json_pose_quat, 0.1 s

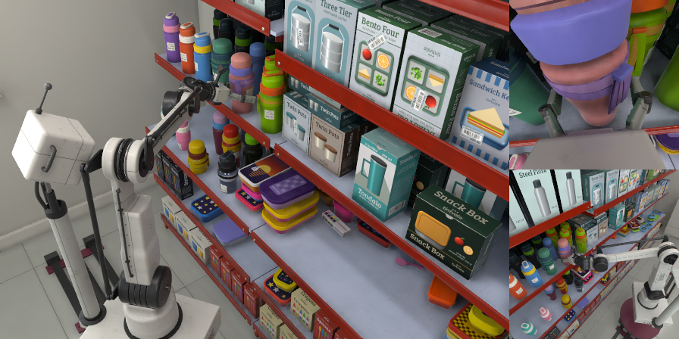R 774 -54 426, 78 -53 -34, -56 -83 0, 120. Base. Camera -763 -645 1357, 74 26 -62, 33 -94 -1
{"arm": {"position": [0.774, -0.054, 0.426], "rotation": [0.170, 0.783, -0.241, 0.548], "gripper": 0.120}, "base": [0.000, 0.000, 0.000]}

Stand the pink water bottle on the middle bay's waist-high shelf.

{"arm": {"position": [0.777, -0.056, 0.425], "rotation": [0.169, 0.783, -0.241, 0.548]}}
